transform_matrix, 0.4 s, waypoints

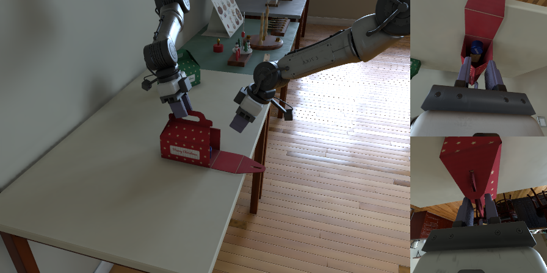R 147 14 951, -5 34 -94, -99 -13 0, 26. L 123 183 943, 6 -45 -89, 99 14 0, 30. Base. Camera 934 506 1452, -74 -40 -54, -47 88 0
right matrix: 0.123 -0.991 -0.049 0.147 -0.931 -0.132 0.340 0.014 -0.344 0.003 -0.939 0.951; gripper: 0.026
left matrix: -0.122 0.991 0.062 0.123 0.883 0.136 -0.449 0.183 -0.453 0.000 -0.891 0.943; gripper: 0.030
base: 0.000 0.000 0.000

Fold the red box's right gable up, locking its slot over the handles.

right matrix: 0.123 -0.991 -0.048 0.147 -0.931 -0.132 0.341 0.016 -0.344 0.003 -0.939 0.943; gripper: 0.000
left matrix: -0.121 0.991 0.064 0.115 0.880 0.137 -0.456 0.256 -0.460 0.001 -0.888 0.896; gripper: 0.011
